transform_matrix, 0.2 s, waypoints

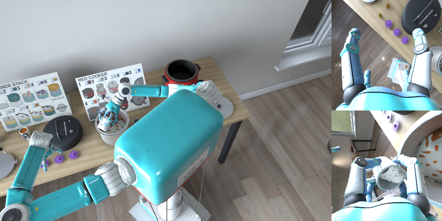R 445 71 219, -2 81 -59, -59 -49 -65, 46, tips 0 -24 122, 26 0 122, 0 35 123, -40 0 122. L 424 406 326, 40 13 -91, 82 -49 29, 126, tips 0 73 123, 73 0 123, 0 -73 123, -73 0 123. Base. Camera -342 372 1356, 42 -42 -80, -71 -70 -1
right matrix: 0.811 -0.585 -0.016 0.445 -0.337 -0.488 0.805 0.071 -0.479 -0.648 -0.593 0.219; gripper: 0.046; thumb: 0.000 -0.024 0.122; index: 0.026 0.000 0.122; middle: 0.000 0.035 0.123; ring: -0.040 0.000 0.122
left matrix: 0.412 0.819 0.399 0.424 0.860 -0.495 0.128 0.406 0.302 0.290 -0.908 0.326; gripper: 0.126; thumb: 0.000 0.073 0.123; index: 0.073 0.000 0.123; middle: 0.000 -0.073 0.123; ring: -0.073 0.000 0.123
base: 0.000 0.000 0.000

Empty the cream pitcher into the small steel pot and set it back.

right matrix: 0.848 -0.525 0.071 0.443 -0.473 -0.689 0.549 0.077 -0.239 -0.499 -0.833 0.218; gripper: 0.031; thumb: 0.000 0.000 0.109; index: -0.007 0.000 0.103; middle: 0.000 -0.003 0.104; ring: -0.002 0.000 0.107
left matrix: 0.412 0.819 0.399 0.424 0.860 -0.494 0.127 0.406 0.302 0.291 -0.908 0.326
